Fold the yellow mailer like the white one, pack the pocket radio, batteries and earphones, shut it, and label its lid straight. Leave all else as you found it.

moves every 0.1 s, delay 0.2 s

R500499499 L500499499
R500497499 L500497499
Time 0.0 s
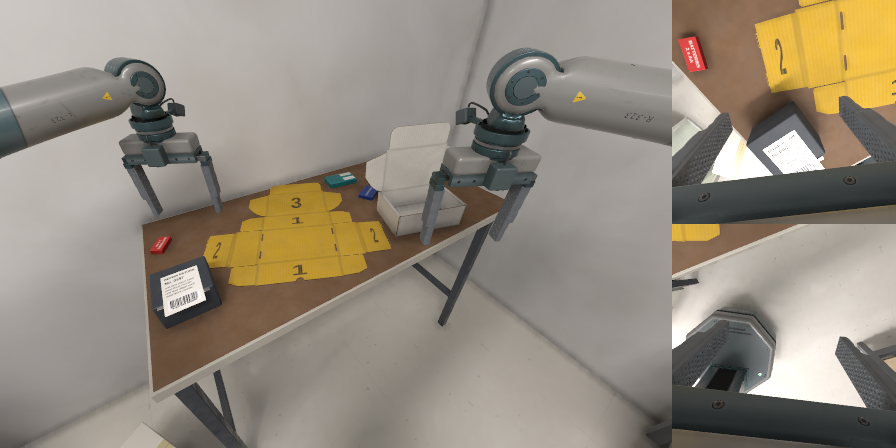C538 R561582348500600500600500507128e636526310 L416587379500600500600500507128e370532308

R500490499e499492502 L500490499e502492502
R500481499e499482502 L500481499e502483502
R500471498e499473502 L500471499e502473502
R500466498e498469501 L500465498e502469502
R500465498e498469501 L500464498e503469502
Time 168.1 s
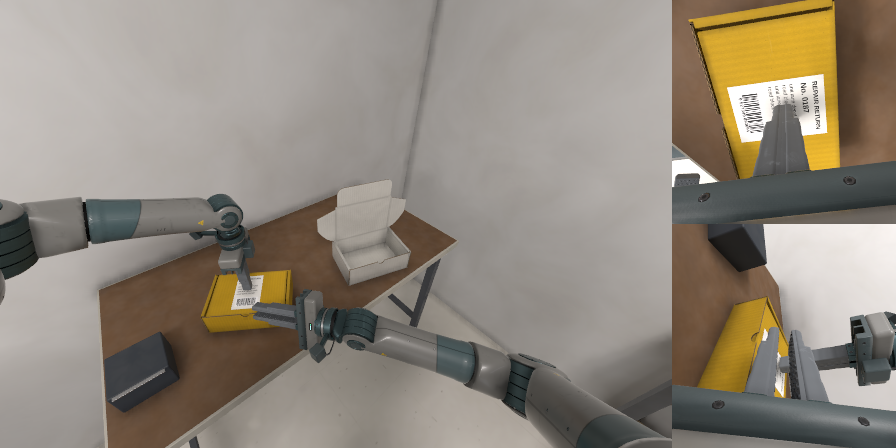C538 R451642350406517529496409542013e595635302 L437656375500600500491500600000e380558320

L501491498
L502486489
L503483474
L503492467
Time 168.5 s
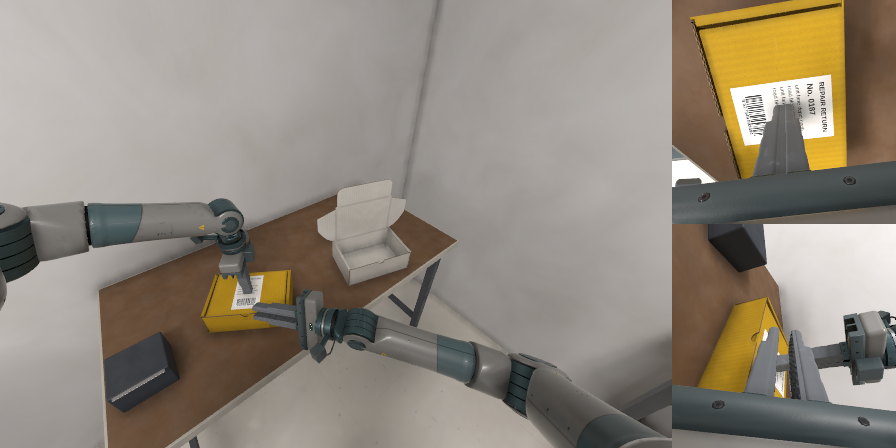C538 R451642349406517529496410542013e595635302 L438654374500600500491500600000e379558319

L502509472e492502494
L502518484
hold
L502501498
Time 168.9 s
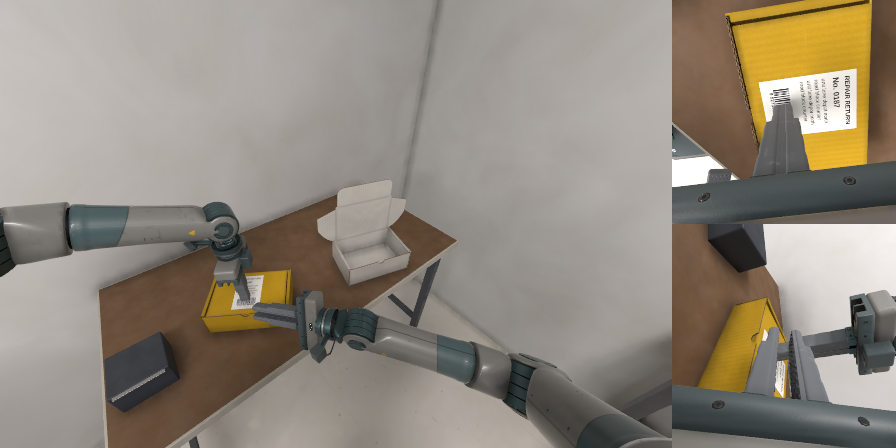C538 R451642350406517529496409542013e595635302 L438656366500600500491500600000e376557316

L501484498
L501478498
hold
L501489499
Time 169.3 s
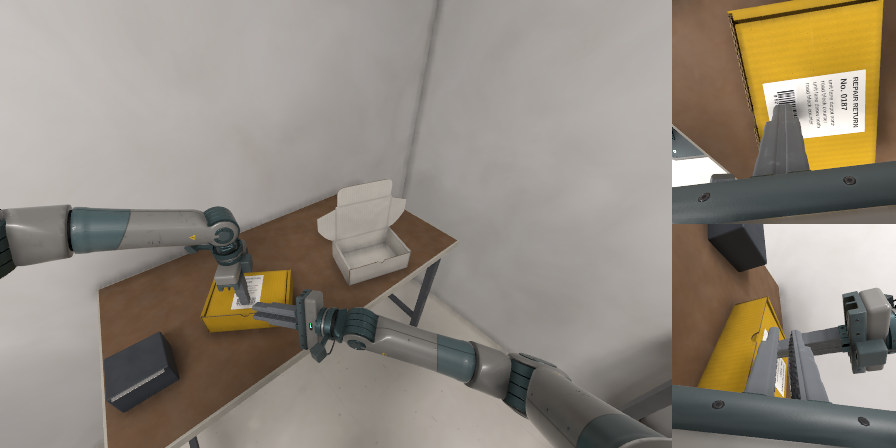C538 R451642349406517529496410542013e595635302 L438653365500600500491500600000e375556316

hold
hold
hold
hold
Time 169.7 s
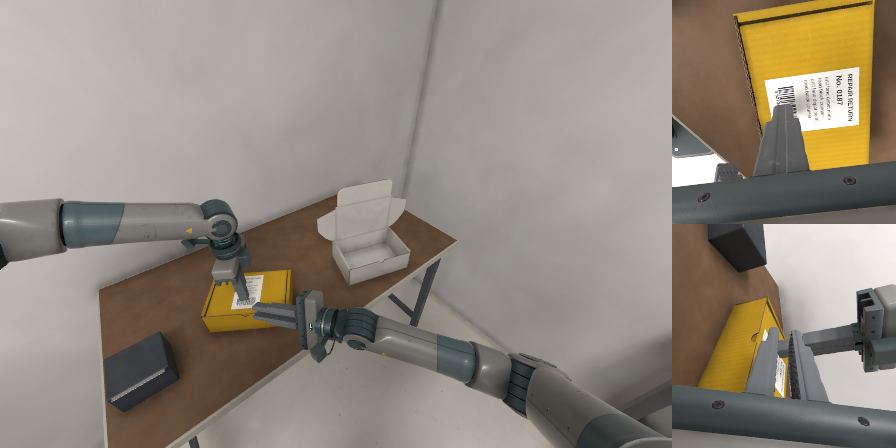C538 R451642349406517529496410542013e595635302 L438650365500600500491500600000e375554316

hold
R510492497500500500540 L495488496500500500540
R520485497500500500540 L489475492500500500540
R534475495500500500540 L481458488500500500540
R543467494501500501528e543475501 L477446484500500501540
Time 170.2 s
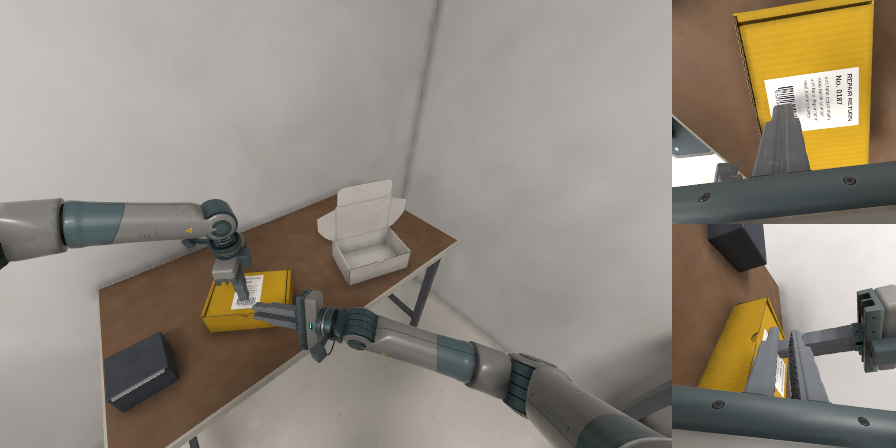C538 R452641349406517529496410543037e597634301 L438649365500600500491500600027e374553314

R549462493e549469501 L474439482
R550462493 L473438482
R544467494 L476447484500500500500
R533475495 L481458487e486480481
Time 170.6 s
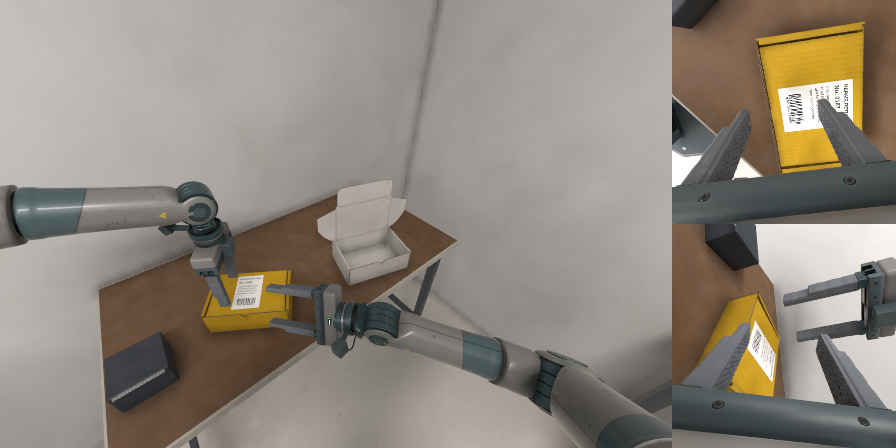C538 R468630348406517529497409542079e611627301 L429630360500600500491500600080e365544306

R520484496 L489474492
hold
hold
hold
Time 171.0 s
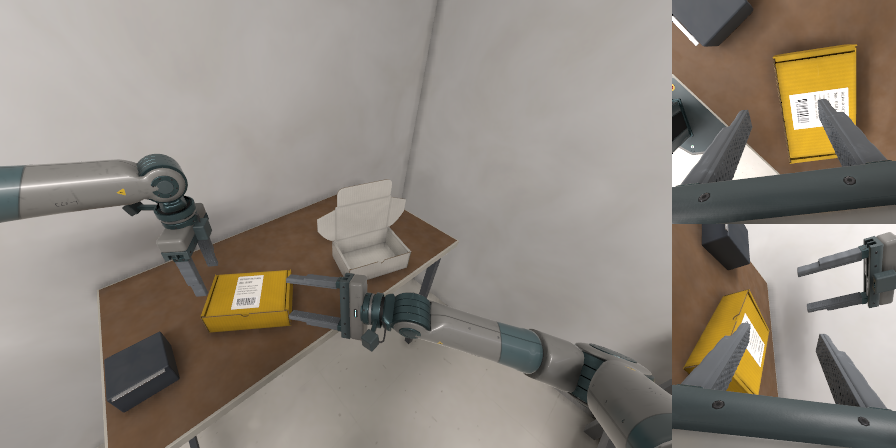C538 R476624347406517529497409542079e620621300 L424620357500600500491500600080e361539301

L500499499
hold
hold
hold
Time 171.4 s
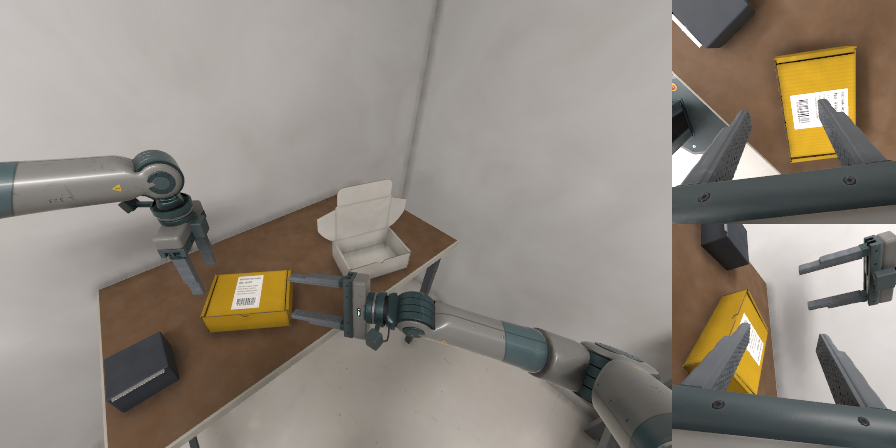C538 R476623346406517529497409542079e620621300 L424619357500600500491500600080e361538301

L500499499
hold
hold
hold
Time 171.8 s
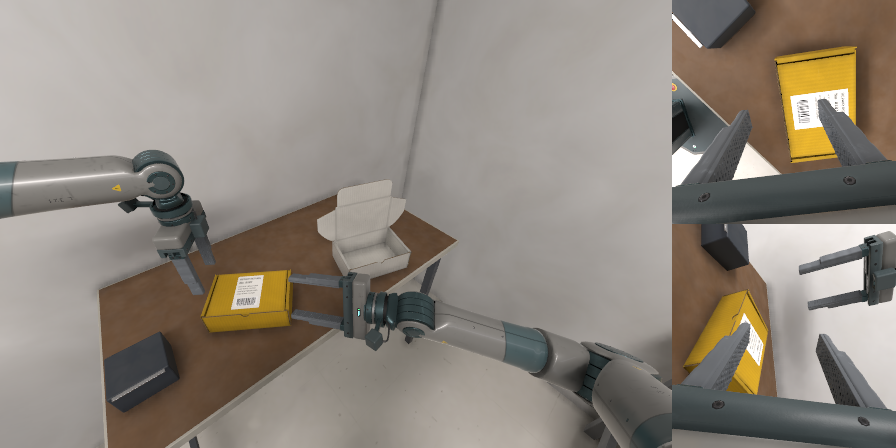C538 R476623346406517529497409542079e620621300 L424619357500600500491500600080e361538301

hold
hold
hold
hold
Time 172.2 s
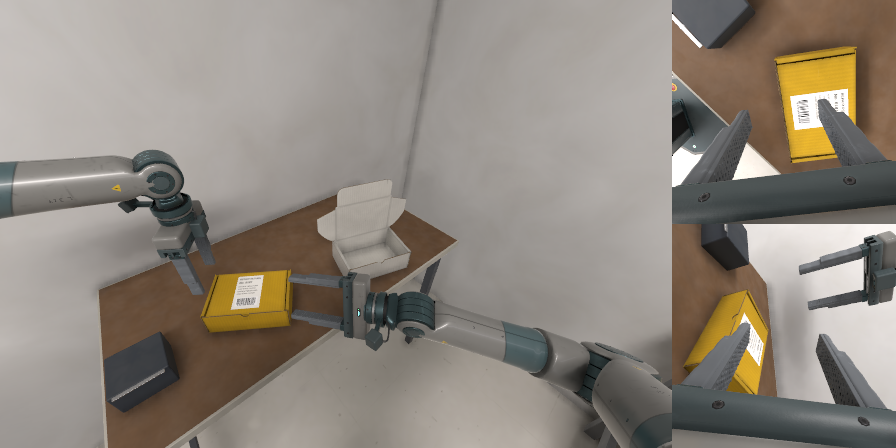C538 R476623346406517529497409542079e620621300 L424619357500600500491500600080e361538301

done
